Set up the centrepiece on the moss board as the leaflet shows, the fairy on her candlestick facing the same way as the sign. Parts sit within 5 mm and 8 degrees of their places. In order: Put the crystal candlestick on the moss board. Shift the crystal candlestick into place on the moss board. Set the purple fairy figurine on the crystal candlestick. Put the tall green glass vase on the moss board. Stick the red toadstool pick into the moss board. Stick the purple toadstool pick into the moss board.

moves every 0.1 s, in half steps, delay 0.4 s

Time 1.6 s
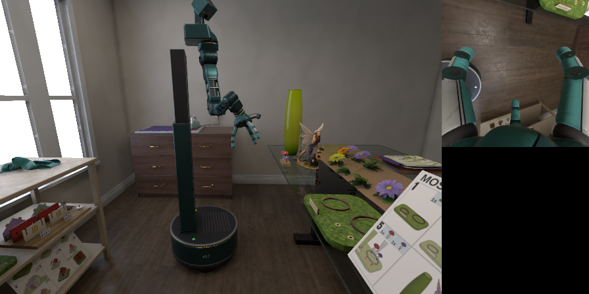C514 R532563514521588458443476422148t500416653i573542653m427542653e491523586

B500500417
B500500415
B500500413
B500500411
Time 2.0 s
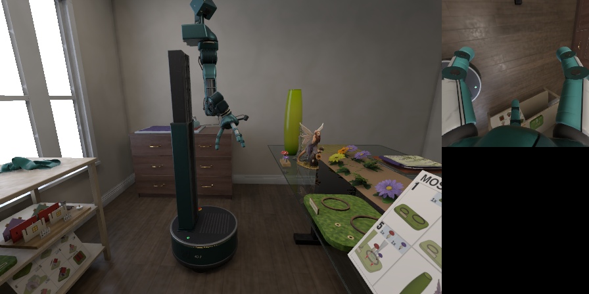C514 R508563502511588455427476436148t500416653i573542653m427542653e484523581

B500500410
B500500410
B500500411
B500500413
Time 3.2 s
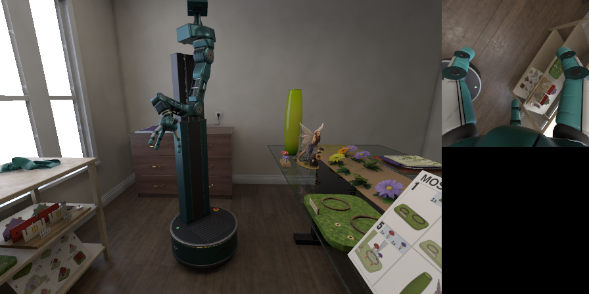C514 R421563500478588459403476502148t500416653i573542653m427542653e456523574

B500500445
B500500450
B500500456
B500500463
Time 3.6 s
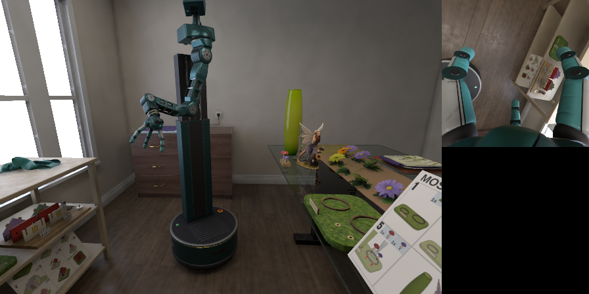C514 R402563509471588463405476519148t500416653i573542653m427542653e451523576

R501500499 B500500470
B500500477
B500500483
R503500500 B500500490
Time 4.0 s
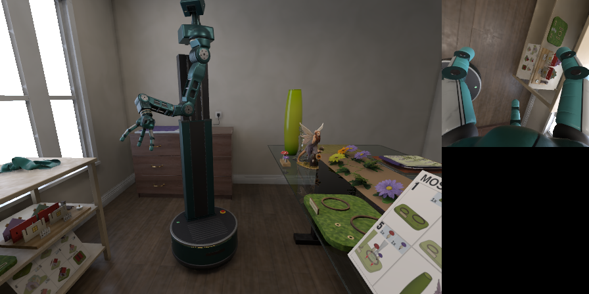C514 R387563519466588468409476533148t500416653i573542653m427542653e444523578

B501500496
B507500500
B518500501
R501500496 B529500501
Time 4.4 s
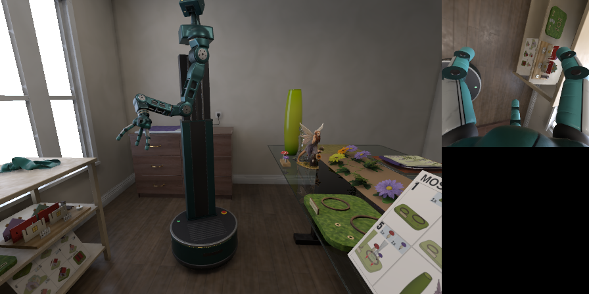C514 R382563523464588470410476538148t500416653i573542653m427542653e443523579

B539500501
B547500500
B556500500
B562500500
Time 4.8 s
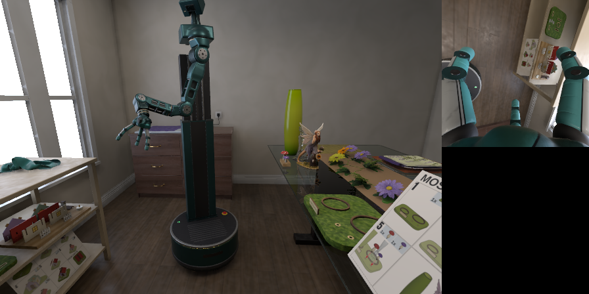C514 R384563518464588470410477538148t500416653i573542653m427542653e445523573

B566500500
B569500500
B571500500
B572500500
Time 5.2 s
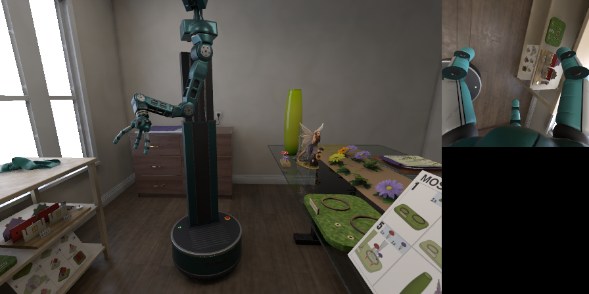C514 R390563496464588470410477538148t500416653i573542653m427542653e451523552

B570500500
B566500500
B560500500
B553500500
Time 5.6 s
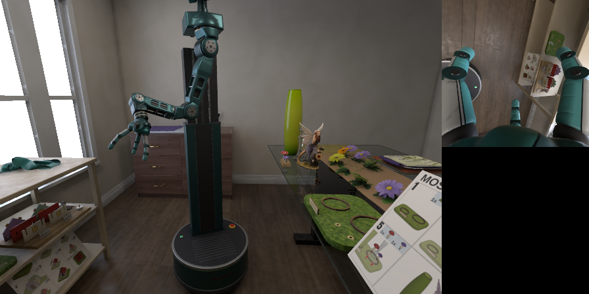C514 R399563468464588470411476538148t500416653i573542653m427542653e460523524

B546500500
B537500500
B527500500
B516500500
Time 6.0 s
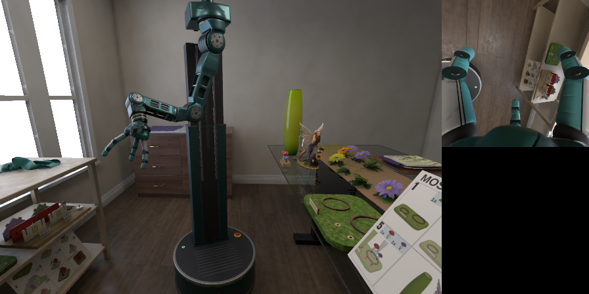C514 R406564443464588470411476538148t500416653i573542653m427542653e467523499

B506500501
B500500507
B499500517
B499500528
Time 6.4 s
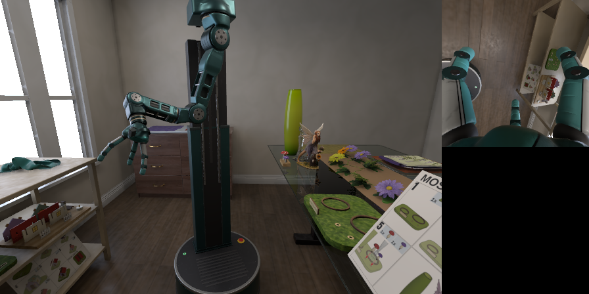C514 R410564431464589471411476538148t500416653i573542653m427542653e470523488

B500500538
B500500548
R503500497 B500500557
B500500564
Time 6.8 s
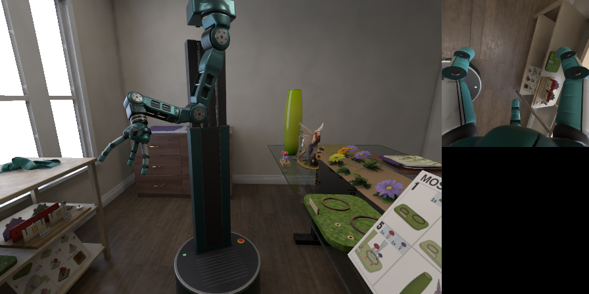C514 R412563430465588469409477535148t500416653i573542653m427542653e471523487

B500500570
R501500501 B500500576
B500500580
B500500583
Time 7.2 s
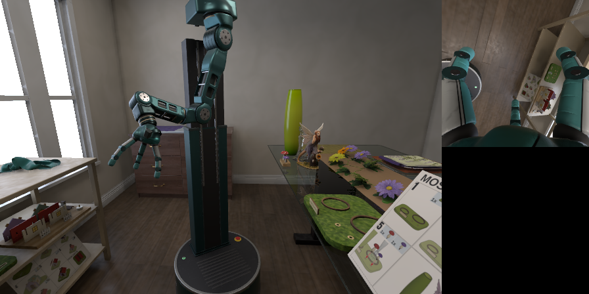C514 R427563419470588465405476522148t500416653i573542653m427542653e476523485

R501500499 B500500584
B500500584
B500500582
B500500579
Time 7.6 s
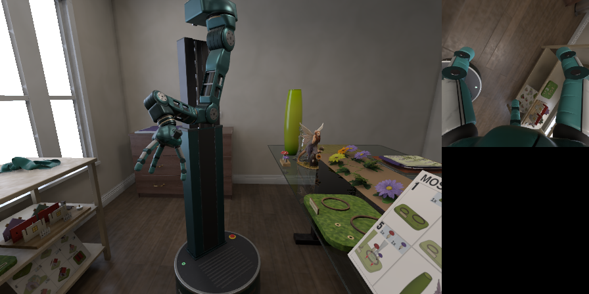C514 R455563406480588458403476498148t500416653i573542653m427542653e486523483

B500500574
B500500570
B500500562
B500500554
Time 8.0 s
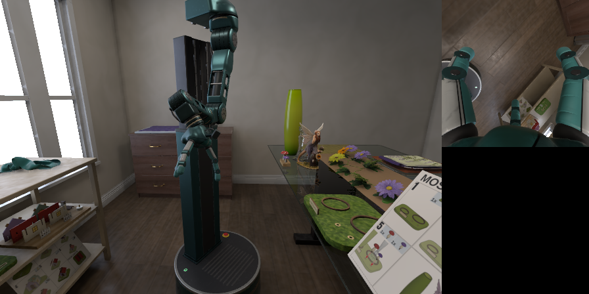C514 R483563401490588454406476475148t500416653i573542653m427542653e496523483

B500500545
R497500500 B500500535
B500500524
B500500513
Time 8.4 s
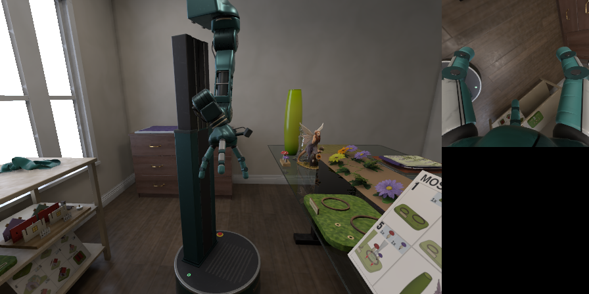C514 R505563402498588453412476458148t500416653i573542653m427542653e503523485

R497500500
hold
hold
hold
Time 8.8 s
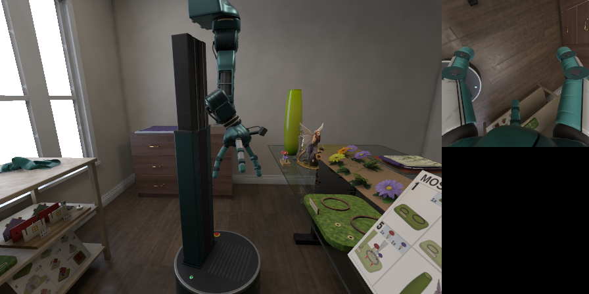C514 R514563404502588453416476451148t500416653i573542653m427542653e505523486

hold
R517502520t500505500i496498500m504498500
R534502542500498500500t500510500i491495500m509495500
R550500564501496499500t500511500i490494500m510494500
R558496575501496499500t500510500i491495500m509495500
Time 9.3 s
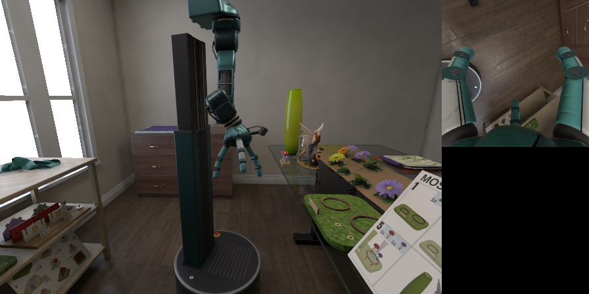C514 R514563404502588453416476451148t500416653i573542653m427542653e505523486

R565494585501494499500t500507500i491495500m509495500
R568492588504492499500t500505500i491495500m509495500
R568488588506490497500t500505500i491495500m509495500
R567486586506490497500t500506500i491495500m509495500
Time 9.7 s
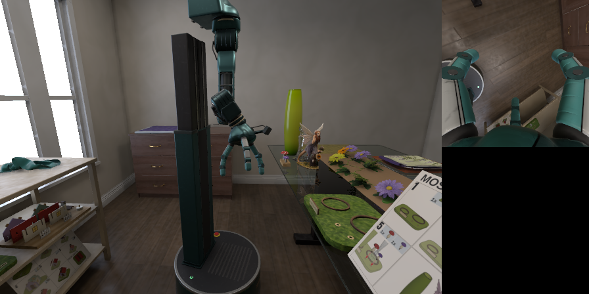C514 R521564413503589454417477450130t500426653i563537653m437537653e508526496

R567484589506490497500t500507500i490494500m510494500
R565482590506488497500t500508500i490494500m510494500
R564478589504488496500t500508500i490494500m510494500
R562478588506488497500t500508500i496498500m504498500
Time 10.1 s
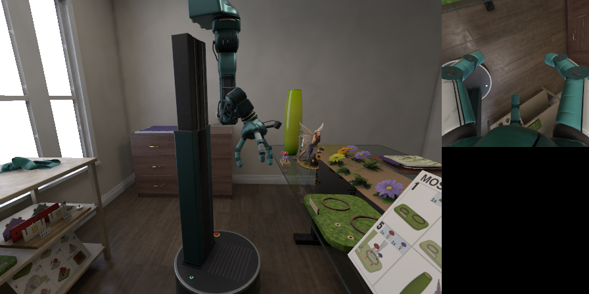C514 R534562429506590456419479446112t500433653i554531653m446531653e510528507

R564476589506486497500t500508500i496498500m504498500
R562476588507484496500t500508500
R562476588507484496500t500501499i496498499m504498499
R561476589507484496500t500509499i486492497m514492497
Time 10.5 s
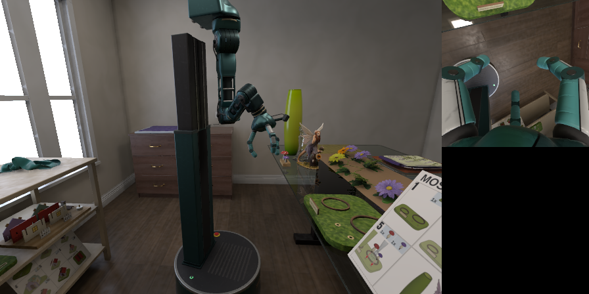C514 R549557450511591460424482438085t500444653i542524653m458524653e507528519

R561474589508484494500t500504500i500500499m500500499
R562472590508484494500t500510499i492496499m508496499
R561474589507484496500t500499500i507504501m493504501
R560474590508482497500t500498500i505503501m495503501
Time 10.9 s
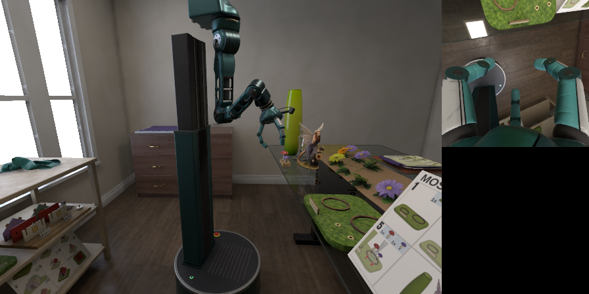C514 R562552469516592465430486430076t500450652i538522652m462522652e503528522

R560474590510482496500
R560474593510482496500
R558476595510480496500
R557478593510480496500
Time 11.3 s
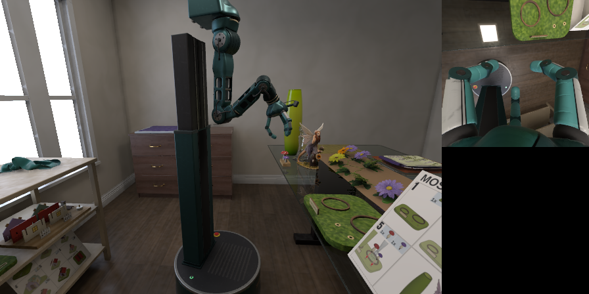C514 R573547486522593470437490423062t500458652i533519651m467519651e503528519

R557480593510480496500
R557480596510480496500
R557482596510480496500
R555484598510480496500
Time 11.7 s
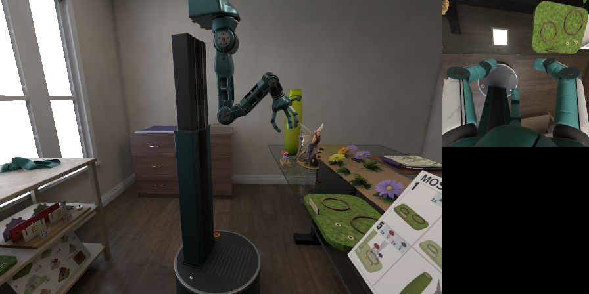C514 R586542508527594480449497414074t500455652i539522652m461522652e512528514

R554488599508480494500
R554490599508480494500
R552494600510480496500
R551496599510480496500
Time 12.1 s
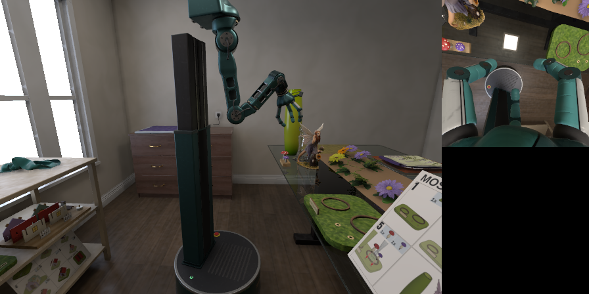C514 R596538525531594489460502408074t500455652i539522652m461522652e521527515

R550500600510480496500
R550506600510480496500
R548512602510482496500
R547516600510482496500
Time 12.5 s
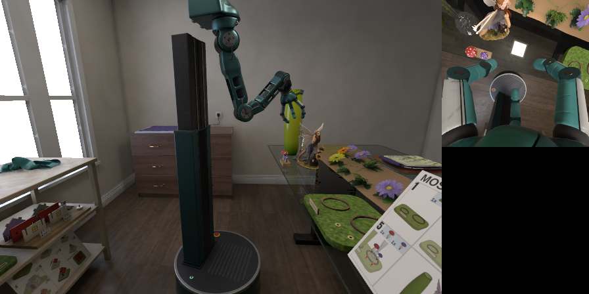C514 R606536546535594498473508404074t500455652i539522652m461522652e531525520

R545522599508482494500
R543528593507484496500
R538532581506488497500
R533532566506490497500
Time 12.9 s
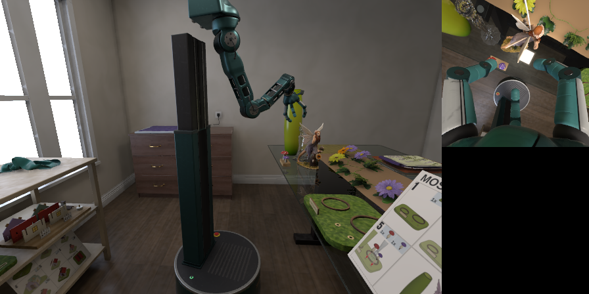C514 R616538568536593509487514402074t500455652i539522652m461523652e540521526

R526532548504492496500
R520528531
R513516513
hold
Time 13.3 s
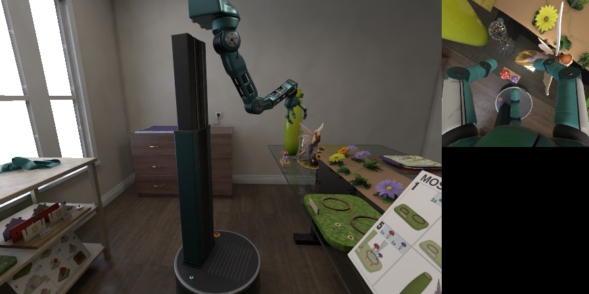C514 R625544589536592517498519402074t500455652i539522652m461523652e548516535

R501500499
hold
R501502501
R513510513501502501500
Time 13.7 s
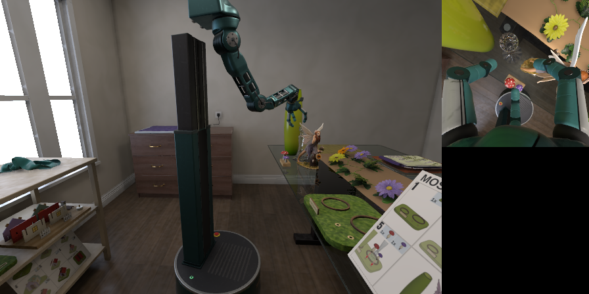C514 R628549595537591520501520402074t500455652i539522652m461523652e550515536

R524516527501504501500
R530516535501506499500
R531514540501506499500
R530520535500506500500
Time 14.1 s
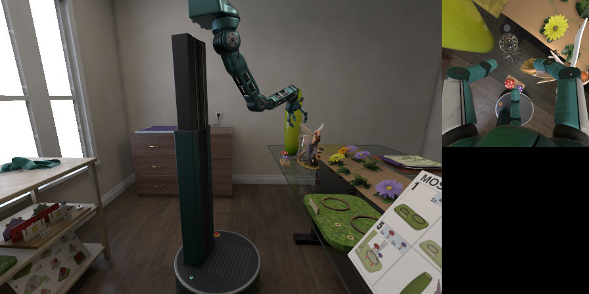C514 R628549595537591520501521402074t500455652i539522652m461523652e550515536

R527528527500504500500
R523536520
R521540513
R517538506
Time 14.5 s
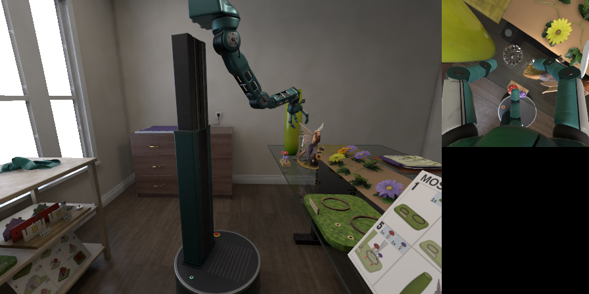C514 R634553602538591519497522402074t500455652i539522652m461523652e556509542

R513530504
R507516501
R501506501
hold
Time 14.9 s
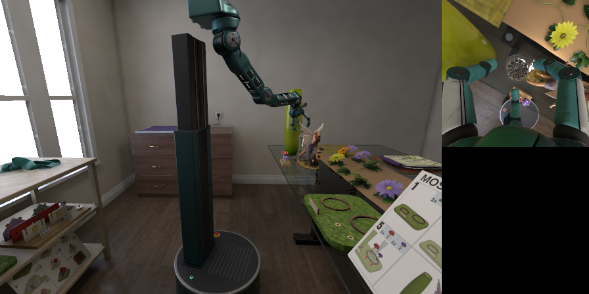C514 R639559606538591518496521402074t500455652i539522652m461523652e560505545

hold
hold
hold
hold
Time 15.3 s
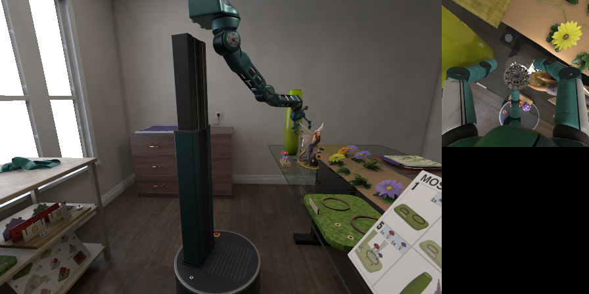C514 R641564607538591518496521402074t500455652i539522652m461523652e562502546

R501500501
hold
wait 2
Rt500505500i496498500m504498500
hold
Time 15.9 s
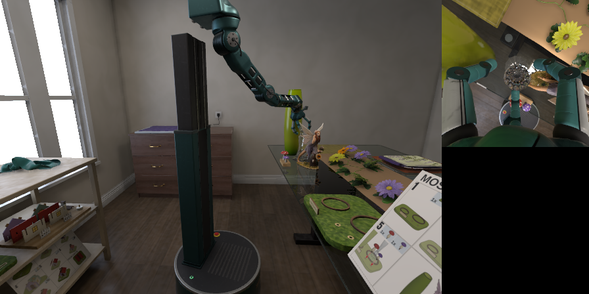C514 R641564607538591518496521402074t500455652i539522652m461523652e562502546

Rt500505500i496498500m504498500
Rt500505500i496498500m504498500
Rt500505500i496498500m504498500
Rt500505500i496498500m504498500
Rt500505500i496498500m504498500
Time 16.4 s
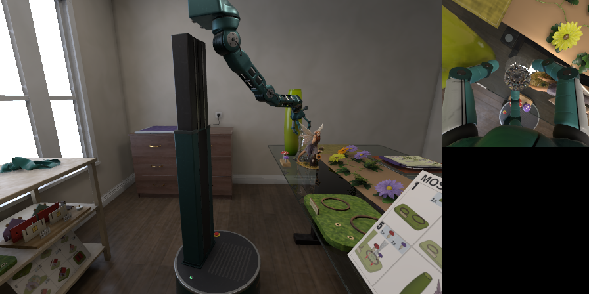C514 R641564607538591518496522402066t500459652i536521652m464521652e562502546

Rt500505500i496498500m504498500
Rt500505500i496498500m504498500
Rt500505500i496498500m504498500
Rt500504500i496498500m504498500
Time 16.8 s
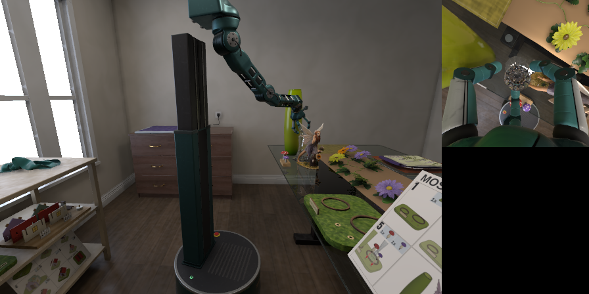C514 R641563607538591518496522402056t500465652i532518652m468518652e562502546

Rt500504500i496498500m504498500
Rt500504500i496498500m504498500
Rt500504500i496497500m504498500
Rt500504500i501500500m504498500
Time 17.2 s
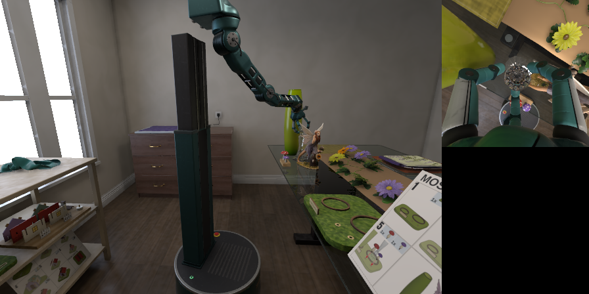C514 R641563607538591518496522402045t500471652i527516652m473516652e562502546

R497500503t500502500m504498500
Rt500499500m504498500
Rm504497500
Rt500501500i498499500m501500500
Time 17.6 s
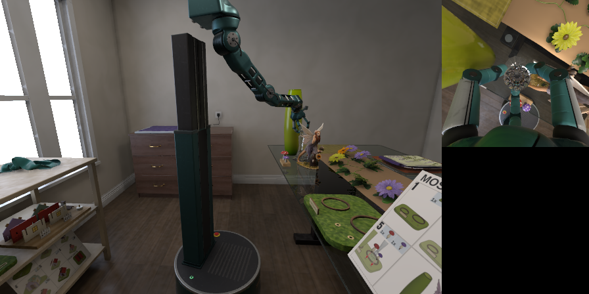C514 R641563607538591518496522402037t500475652i525515653m477513652e562502546

Rt500507498i490495497m508496497
Rt500514495i483490493m515491492
Rt500516492i478487489m521488488
Rt500515493
Rm519489489
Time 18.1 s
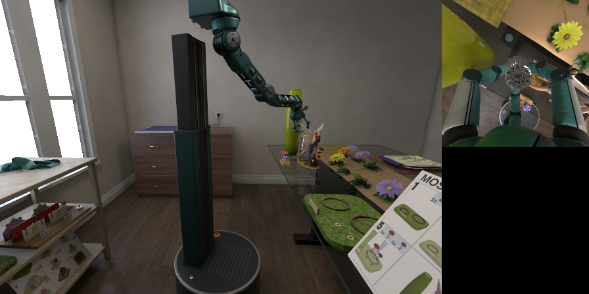C514 R640564607538591518496521402037t500475653i527516653m480512653e562502546

R500496497t500511495i482490492m516491492
Rt500509497i485492494m513493494
hold
R500492500t500509496
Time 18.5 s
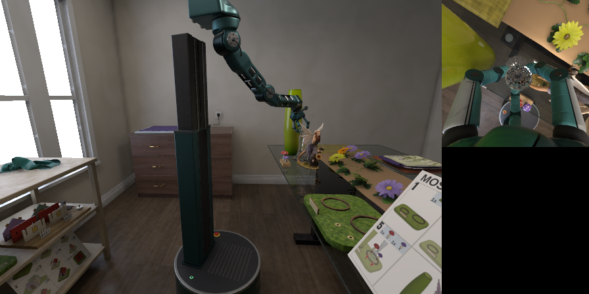C514 R640564607538591518496521402032t500479651i525515652m481511652e562502546

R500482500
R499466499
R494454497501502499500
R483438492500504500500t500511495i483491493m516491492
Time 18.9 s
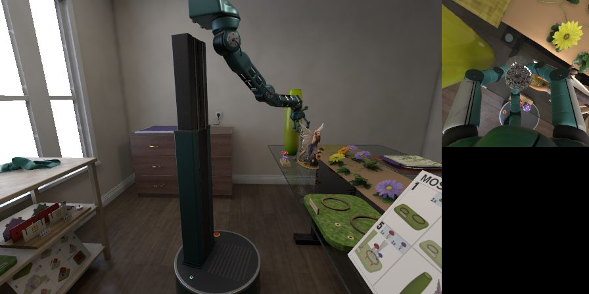C514 R640564607538591518496521402032t500478652i525515652m481511652e562502546

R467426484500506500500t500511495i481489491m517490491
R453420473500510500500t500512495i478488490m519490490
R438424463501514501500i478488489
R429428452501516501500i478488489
